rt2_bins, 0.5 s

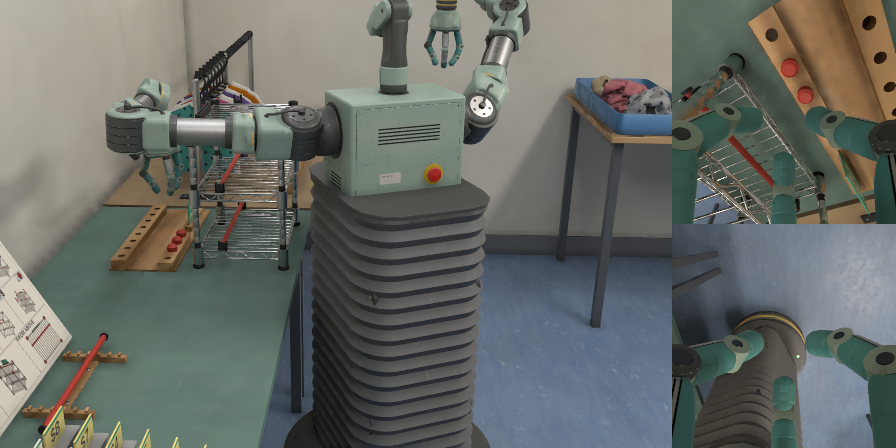R 520 -379 454, 0 0 -100, -82 -57 0, 36, tips 0 -26 147, 22 13 147, -23 13 147. L 378 467 200, -1 -8 -100, 39 92 -8, 36, tips 0 26 147, 23 -13 146, -23 -13 147. Base. Camera -1642 746 850, 88 -32 -35, -34 -94 0

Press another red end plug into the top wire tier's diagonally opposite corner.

0 128 128 128 128 128 128 190 128 128 128 128 128 128 128 128 128 128 128 57 126 128 129 190 128 128 128 128 128 128 128 128 128 128 128 128
